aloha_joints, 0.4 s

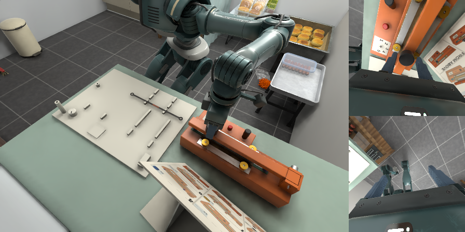R joints 147 48 -115 109 -50 98 -125, 357 -214 269, 0 0 -100, 0 -100 0, 110. L joints 68 112 -62 95 -81 97 -70, 247 613 120, 1 -1 -100, 83 55 0, 50. Torso joints 248. Base. Camera 519 800 561, -36 -50 -79, -83 55 2
[1.191, 1.951, -1.077, 1.664, -1.410, 1.690, -1.228, 0.46, 2.569, 0.841, -2.009, 1.905, -0.869, 1.706, -2.177, 1.00, 0.248, 0.000, 0.000, 0.000]

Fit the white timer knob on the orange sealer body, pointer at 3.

[1.169, 1.842, -0.880, 1.683, -1.419, 1.850, -1.053, 0.46, 2.569, 0.841, -2.009, 1.905, -0.869, 1.706, -2.177, 1.00, 0.248, 0.000, 0.000, 0.000]
